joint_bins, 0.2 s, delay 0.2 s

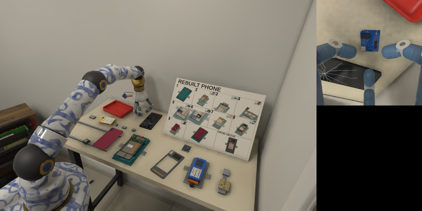R joints 8 58 -3 50 -2 71 6, 679 -119 839, 1 -7 -100, 97 -26 3, 40, tips 0 -28 133, 24 14 133, -24 14 133. Torso joints 448. Base. Camera -260 -488 1479, 83 24 -51, 28 -96 2

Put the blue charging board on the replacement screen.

128 129 128 129 128 126 128 72 128 128 128 128 128 128 128 128 128 128 128 128 128
